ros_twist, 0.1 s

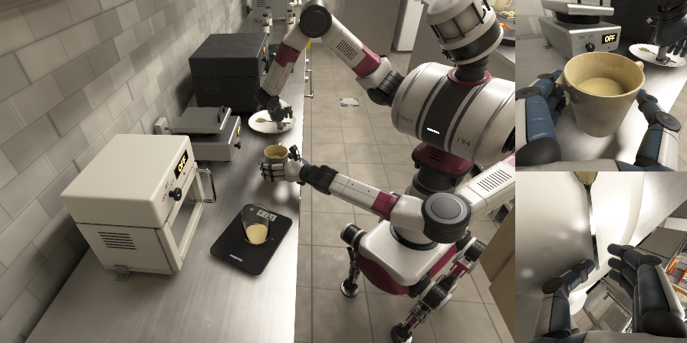R 240 -603 36, -61 -26 -75, -62 -44 66, 19, tips 0 -19 144, 23 18 147, 0 18 147, -23 18 147. L 486 -369 53, 3 -97 -24, -100 -3 0, 104, tips 0 62 145, 23 -60 147, 0 -60 147, -23 -60 147. Camera 1036 310 718, -44 -64 -63, -79 60 -6

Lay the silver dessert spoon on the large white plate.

right_twist: {linear: {x: 0.000, y: 0.000, z: 0.007}, angular: {x: 0.00, y: 0.00, z: 0.00}}
right_gripper: {position: 0.023}
right_thumb: {thumb_x: 0.000, thumb_y: 0.000, thumb_z: 0.000}
right_index: {index_x: 0.000, index_y: 0.000, index_z: 0.000}
right_middle: {middle_x: 0.000, middle_y: 0.000, middle_z: 0.000}
right_ring: {ring_x: 0.000, ring_y: 0.000, ring_z: 0.000}
left_twist: {linear: {x: 0.000, y: 0.000, z: 0.000}, angular: {x: 0.00, y: 0.00, z: 0.00}}
left_gripper: {position: 0.105}
left_thumb: {thumb_x: 0.000, thumb_y: 0.000, thumb_z: 0.000}
left_index: {index_x: 0.000, index_y: 0.000, index_z: 0.000}
left_middle: {middle_x: 0.000, middle_y: 0.000, middle_z: 0.000}
left_ring: {ring_x: 0.000, ring_y: 0.000, ring_z: 0.000}
